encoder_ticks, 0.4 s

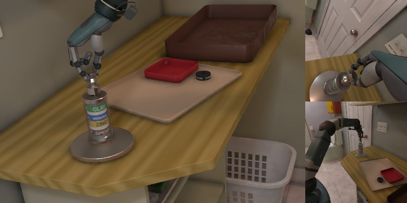R joints -17 36 63 45 0, 722 220 195, 0 0 -100, 96 30 0, 0, tips 2 37 124, 27 56 126, 6 44 77. Torso joints 530. Base. Camera 374 1159 565, 20 -89 -42, -98 -17 -10
1853,2453,2763,2555,2048,0,2,37,124,27,56,126,6,44,77,530,0,0,2048

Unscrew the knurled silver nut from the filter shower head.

1852,2453,2764,2554,2048,11,9,26,124,22,64,126,6,44,77,530,0,0,2048
